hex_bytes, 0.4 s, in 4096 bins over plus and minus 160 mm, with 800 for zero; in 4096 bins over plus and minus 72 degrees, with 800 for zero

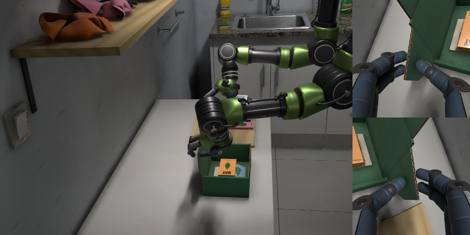R 76 638 1466, -62 68 -40, -78 -48 39, 15, tips 0 -17 146, 12 15 147, -12 15 147. L 22 637 1171, -42 68 60, 88 47 9, 12, tips 0 15 145, 12 -14 147, -12 -14 147. Base. Camera 822, -3 40 91, 100 8 0

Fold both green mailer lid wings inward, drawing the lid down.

8077E87F27E87E183FFFF8008557FF8007A17FF80079B8008058157F68127DA7BAFFF8007F180280084F801800851800800800800
